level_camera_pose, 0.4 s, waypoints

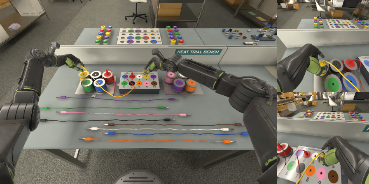R 45 488 575, -62 78 7, 10 -1 100, 17, tips 15 25 125, 15 69 125, 6 44 66, -10 42 59, -22 40 54. L -339 472 586, 62 78 8, 17 -4 -98, 18, tips 14 -22 124, 16 -68 125, 6 -43 67, -10 -42 59, -22 -41 53. Base. Head 0 50. Camera 589, 0 77 64, 100 0 0
R511622394438578507510499600017t500500500i500500500m500500500r500500500l500500500 L415618396562578508517496402018t500500500i500500500m500500500r500500500l500500500 B500500500 E500500

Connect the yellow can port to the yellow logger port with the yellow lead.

R504623391438578507510499600016m500500505r500499505l500500503 L423618393562578508517496402015t500498501i499500500m500499507r500501505l501501504
